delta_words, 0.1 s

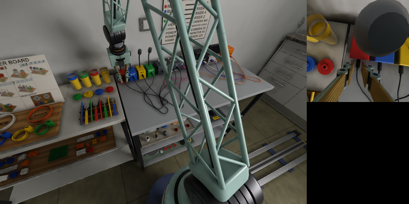R -218 546 734, -7 98 20, 93 0 36, 25. Base. Head -22 47. Camera 607, 0 74 68, 100 0 0

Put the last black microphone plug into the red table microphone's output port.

R right 2 up 13 near 4 B500500500
